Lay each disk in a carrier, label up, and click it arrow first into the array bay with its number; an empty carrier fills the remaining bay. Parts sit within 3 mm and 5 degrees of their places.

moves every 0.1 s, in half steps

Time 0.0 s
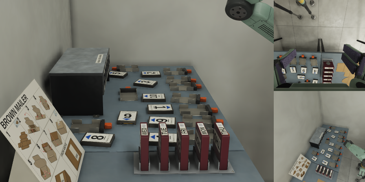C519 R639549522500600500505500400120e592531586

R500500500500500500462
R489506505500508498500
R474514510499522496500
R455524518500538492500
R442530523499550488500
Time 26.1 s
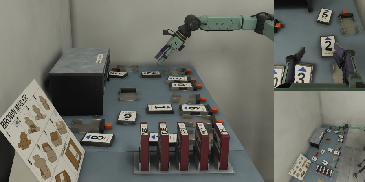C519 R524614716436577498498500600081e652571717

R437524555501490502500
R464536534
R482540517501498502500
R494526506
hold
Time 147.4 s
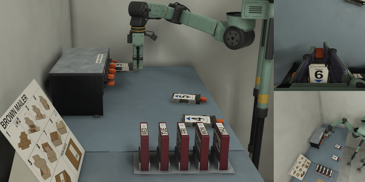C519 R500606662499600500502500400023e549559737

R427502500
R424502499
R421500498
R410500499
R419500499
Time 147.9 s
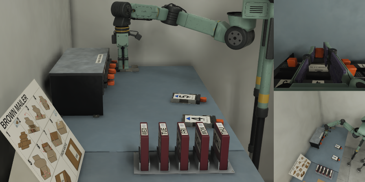C519 R485607662502600501504501400023e543560728

R497504499500500500500
hold
hold
R495502498
hold
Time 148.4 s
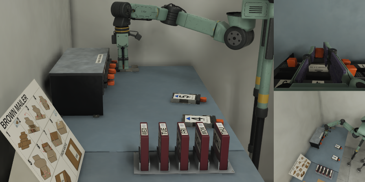C519 R485607662502600501504501400023e543560728

R496502500
R497502499
R500500500
hold
R504500500
R512504500498502505500
R517508502498504508500
R496508500
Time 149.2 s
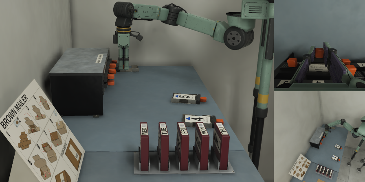C519 R486607662497600500503500400023e544560731

R470506500501502497500
R452506499
R443508500
R448504501
R457502501
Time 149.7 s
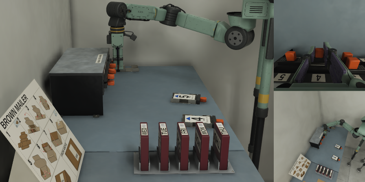C519 R478607662501600501504501400023e540560724

R470502500
R482502501
R497502502
R505500502
R508500502
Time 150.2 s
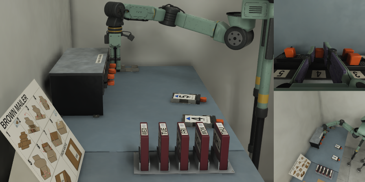C519 R476607662499600500504500400023e541560724

R507500501
hold
hold
R507500501501502497516
hold
hold
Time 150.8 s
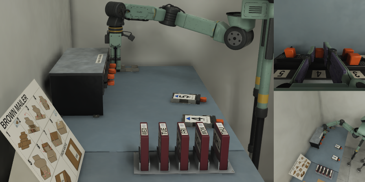C519 R477607662498600500503500400023e541560725

hold
hold
hold
hold
hold
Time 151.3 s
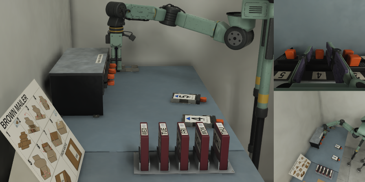C519 R478607662499600500503500400039e541560725

R512500500
R530500501
R553500496
R572500485
R584500465500502500500
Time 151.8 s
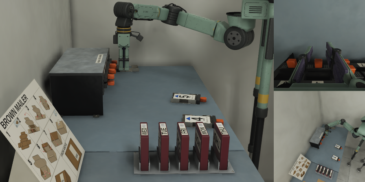C519 R488607661498600500503500400039e544559730

R592500442
R597502423499504498500
R593502416
R592504410501504497500
R588504412501504497500
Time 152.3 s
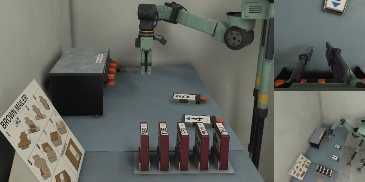C519 R513607641498600501499501400039e542556726

R589504409499504498500
R588504408499504498500
R588506408499504498500
R585506410499504498500
R584506408498504497500
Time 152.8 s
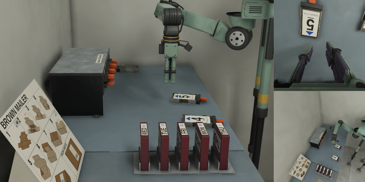C519 R536609617499600501495501400039e536552706

R586508404499504498500
R582508409499504498500
R581508407497504499500
R582512404497504499500
R582514404499504498500
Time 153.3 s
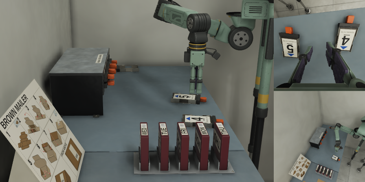C519 R562612588500600501491501400039e534549671

R580516405499504498500
R576520410497504499500
R568524417497504499500
R556528428
R537532447
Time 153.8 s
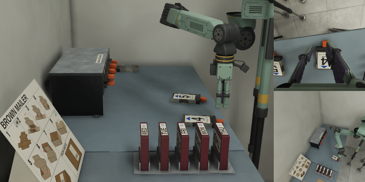C519 R579617568501600501488501401039e539551649

R514538472
R500532488498502501500
R498516497
hold
hold
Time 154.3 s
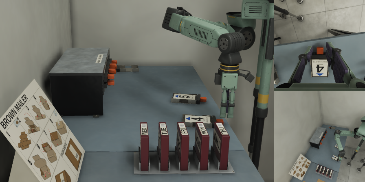C519 R581623564500600500487500401039e541554644

hold
hold
hold
R501500502
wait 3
R495524498
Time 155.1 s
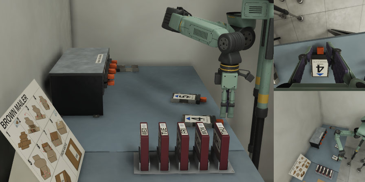C519 R581624564500600500487500401039e540554644

R491546496
R489546497
R488532500
R492516502
hold
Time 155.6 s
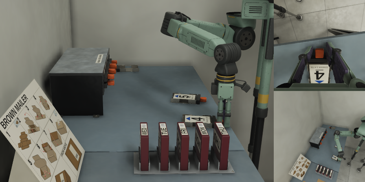C519 R579632564500600500487500401039e539559644

hold
hold
R500500500500500500473
hold
hold
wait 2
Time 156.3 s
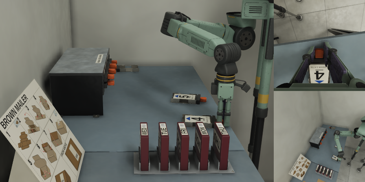C519 R579632564500600500487500401024e539559644

hold
hold
hold
hold
hold
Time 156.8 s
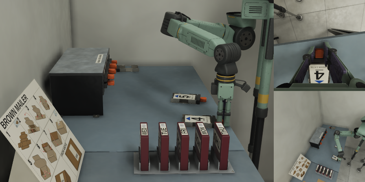C519 R579632564500600500487500401023e539559644

R500488500
R500468500
R494450510
R486440528
R471440555501498502500
